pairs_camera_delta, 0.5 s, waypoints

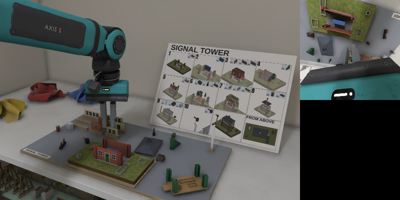R -116 64 815, -1 93 36, -100 -1 0, 12. Camera 450, 2 -93 -36

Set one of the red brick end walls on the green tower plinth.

position x=-27 y=-16 z=+49 rotation rx=-1.0 ry=+59.0 rz=+22.7
